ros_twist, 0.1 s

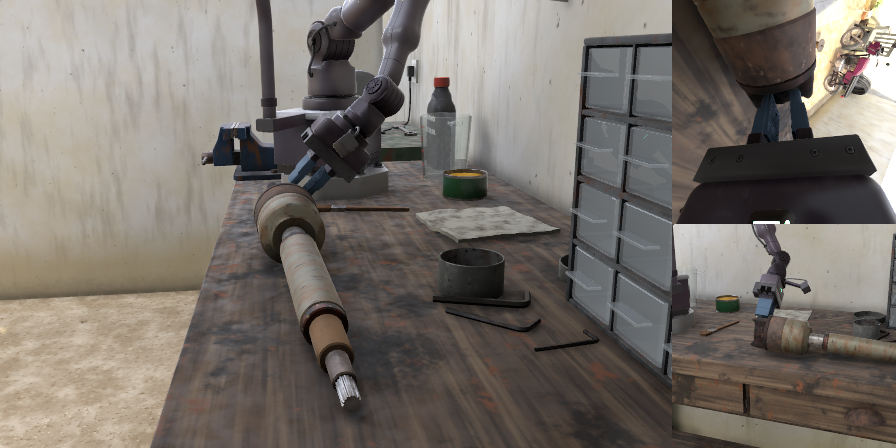R 139 -400 976, -62 -34 -71, -56 -45 70, 17. Camera 626 -1290 1169, -42 87 -25, 90 43 -2

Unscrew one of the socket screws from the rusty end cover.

twist: {linear: {x: -0.009, y: -0.007, z: 0.010}, angular: {x: 1.08, y: -1.57, z: -0.21}}
gripper: {position: 0.024}
